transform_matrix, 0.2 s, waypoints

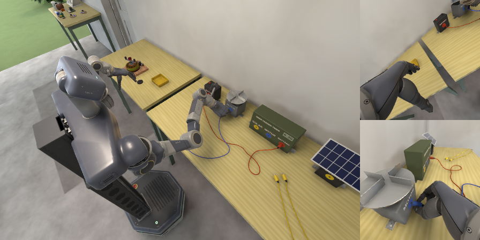R 703 -121 53, 60 -1 -80, -1 -100 0, 2, tips 15 35 124, 16 59 125, 7 45 63, -10 43 56, -22 42 51. L 287 393 230, 0 0 -100, -100 0 0, 96, tips 15 12 123, 21 -106 124, 4 -106 125, -13 -107 122, -28 -104 102. Base. Camera 73 -593 925, 31 56 -77, 78 -61 -12
right matrix: 0.798 -0.009 0.603 0.703 -0.005 -1.000 -0.008 -0.121 0.603 0.003 -0.798 0.053; gripper: 0.002; thumb: 0.015 0.035 0.124; index: 0.016 0.059 0.125; middle: 0.007 0.045 0.063; ring: -0.010 0.043 0.056; little: -0.022 0.042 0.051
left matrix: 0.000 -1.000 -0.002 0.287 -1.000 0.000 -0.002 0.393 0.002 0.002 -1.000 0.230; gripper: 0.096; thumb: 0.015 0.012 0.123; index: 0.021 -0.106 0.124; middle: 0.004 -0.106 0.125; ring: -0.013 -0.107 0.122; little: -0.028 -0.104 0.102
base: 0.000 0.000 0.000

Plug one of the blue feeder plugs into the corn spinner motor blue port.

right matrix: 0.796 -0.008 0.605 0.706 -0.005 -1.000 -0.007 -0.121 0.605 0.003 -0.796 0.054; gripper: 0.000; thumb: 0.019 0.058 0.115; index: 0.020 0.037 0.116; middle: 0.006 0.045 0.063; little: -0.021 0.041 0.051
left matrix: 0.000 -1.000 -0.001 0.287 -1.000 0.000 -0.001 0.393 0.001 0.001 -1.000 0.230
